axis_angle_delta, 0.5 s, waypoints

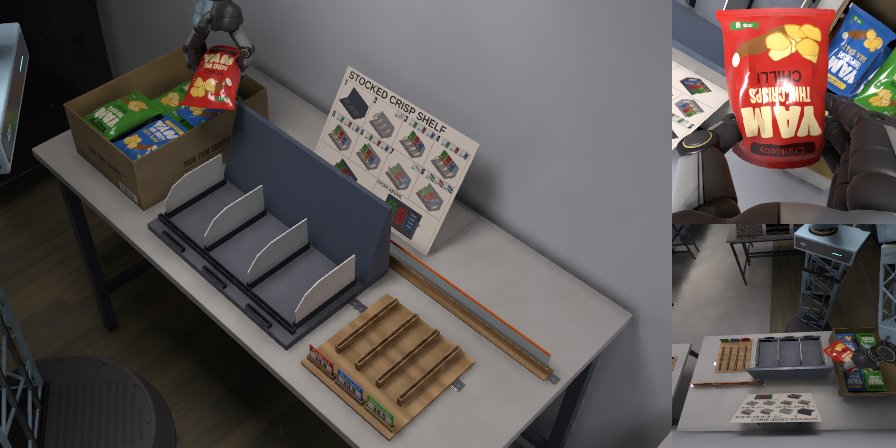R 548 465 263, -5 -20 -98, -89 46 -5, 75, tips 0 -52 176, 30 47 178, 0 46 178, -30 45 178. Base. Camera 553 -1256 1472, 11 69 -72, 99 -16 0

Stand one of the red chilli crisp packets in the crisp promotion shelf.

position: 2.4 -9.3 1.5; rotation: 0.72 -0.46 0.52 25.2; gripper: 7.3; thumb: 0.0 0.1 0.0; index: 0.0 -0.1 0.0; middle: 0.0 0.0 0.0; ring: 0.0 0.0 0.0
base: 0.0 0.0 0.0
